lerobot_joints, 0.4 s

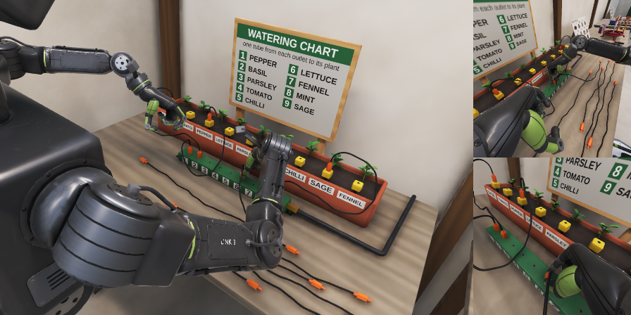R joints 49 14 -35 67 53 -67 11, 609 -50 59, -18 37 -91, 93 36 -4, 1, tips 15 34 124, 16 55 125, 6 45 63, -10 43 56, -22 42 50. L joints 90 57 -93 101 116 -50 9, 465 144 190, -35 -39 -85, -81 58 7, 26, tips 17 -18 107, 16 -75 108, 6 -44 74, -10 -40 66, -22 -39 60. Torso joints 415. Base. Camera -97 -470 664, 70 45 -56, 58 -81 8
{"right_j1.pos": 49.0, "right_j2.pos": 14.2, "right_j3.pos": -34.9, "right_j4.pos": 67.1, "right_j5.pos": 53.4, "right_j6.pos": -66.6, "right_j7.pos": 11.3, "right_grip.pos": 1, "right_thumb_x.pos": 15.2, "right_thumb_y.pos": 33.5, "right_thumb_z.pos": 124.0, "right_index_x.pos": 16.2, "right_index_y.pos": 54.9, "right_index_z.pos": 125.3, "right_middle_x.pos": 6.4, "right_middle_y.pos": 44.8, "right_middle_z.pos": 62.7, "right_ring_x.pos": -9.9, "right_ring_y.pos": 43.3, "right_ring_z.pos": 55.7, "right_little_x.pos": -21.9, "right_little_y.pos": 42.1, "right_little_z.pos": 50.4, "left_j1.pos": 89.7, "left_j2.pos": 57.4, "left_j3.pos": -92.7, "left_j4.pos": 100.5, "left_j5.pos": 115.6, "left_j6.pos": -50.2, "left_j7.pos": 8.8, "left_grip.pos": 28, "left_thumb_x.pos": 16.6, "left_thumb_y.pos": -18.0, "left_thumb_z.pos": 106.5, "left_index_x.pos": 16.4, "left_index_y.pos": -75.3, "left_index_z.pos": 107.5, "left_middle_x.pos": 6.4, "left_middle_y.pos": -43.7, "left_middle_z.pos": 74.3, "left_ring_x.pos": -9.7, "left_ring_y.pos": -40.3, "left_ring_z.pos": 66.0, "left_little_x.pos": -21.6, "left_little_y.pos": -38.9, "left_little_z.pos": 59.5, "t1.pos": 414.7, "forward.pos": 0.0, "left.pos": 0.0, "turn_left.pos": 0.0}

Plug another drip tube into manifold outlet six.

{"right_j1.pos": 48.5, "right_j2.pos": 14.1, "right_j3.pos": -35.1, "right_j4.pos": 66.5, "right_j5.pos": 53.2, "right_j6.pos": -66.4, "right_j7.pos": 11.0, "right_grip.pos": 0, "right_thumb_x.pos": 18.9, "right_thumb_y.pos": 63.2, "right_thumb_z.pos": 111.1, "right_index_x.pos": 22.1, "right_index_y.pos": 27.0, "right_index_z.pos": 110.4, "right_middle_x.pos": 6.4, "right_middle_y.pos": 44.4, "right_middle_z.pos": 63.3, "right_ring_x.pos": -10.0, "right_ring_y.pos": 43.5, "right_ring_z.pos": 55.6, "right_little_x.pos": -21.5, "right_little_y.pos": 42.1, "right_little_z.pos": 50.3, "left_j1.pos": 89.7, "left_j2.pos": 57.3, "left_j3.pos": -92.7, "left_j4.pos": 100.3, "left_j5.pos": 115.7, "left_j6.pos": -50.3, "left_j7.pos": 8.8, "left_grip.pos": 28, "left_thumb_x.pos": 16.0, "left_thumb_y.pos": -17.4, "left_thumb_z.pos": 106.2, "left_index_x.pos": 16.1, "left_index_y.pos": -75.8, "left_index_z.pos": 107.5, "left_middle_x.pos": 6.5, "left_middle_y.pos": -43.7, "left_middle_z.pos": 74.4, "left_ring_x.pos": -9.7, "left_ring_y.pos": -40.2, "left_ring_z.pos": 65.8, "left_little_x.pos": -21.4, "left_little_y.pos": -38.9, "left_little_z.pos": 59.5, "t1.pos": 414.4, "forward.pos": 0.1, "left.pos": 0.0, "turn_left.pos": 0.0}
